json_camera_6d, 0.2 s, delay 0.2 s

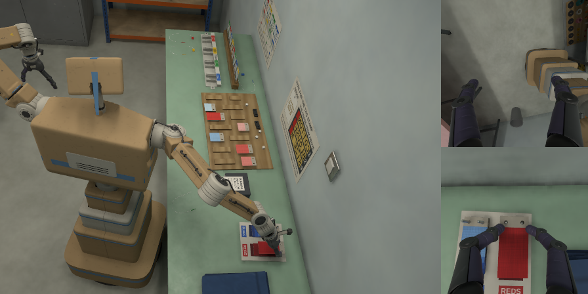R 251 428 1580, 36 55 75, 3 80 -60, 37, tips 0 -26 146, 0 28 147. L -844 -298 1708, -15 60 79, 98 22 2, 126, tips 0 75 146, 0 -74 147. Base. Camera 1528, 15 -60 -79
{"right": {"position": [0.251, 0.428, 1.580], "rotation": [0.931, -0.244, -0.273, 0.032, 0.797, -0.603], "gripper": 0.037, "thumb": [0.000, -0.026, 0.146], "index": [0.000, 0.028, 0.147]}, "left": {"position": [-0.844, -0.298, 1.708], "rotation": [0.158, -0.771, 0.617, 0.976, 0.216, 0.021], "gripper": 0.126, "thumb": [0.000, 0.075, 0.146], "index": [0.000, -0.074, 0.147]}, "base": [0.000, 0.000, 0.000]}

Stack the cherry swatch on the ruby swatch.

{"right": {"position": [0.251, 0.427, 1.581], "rotation": [0.931, -0.237, -0.277, 0.023, 0.796, -0.605], "gripper": 0.022, "thumb": [0.000, 0.002, 0.134], "index": [0.000, -0.014, 0.127]}, "left": {"position": [-0.844, -0.298, 1.708], "rotation": [0.158, -0.771, 0.617, 0.976, 0.216, 0.020], "gripper": 0.126, "thumb": [0.000, 0.075, 0.146], "index": [0.000, -0.074, 0.147]}, "base": [0.000, 0.000, 0.000]}
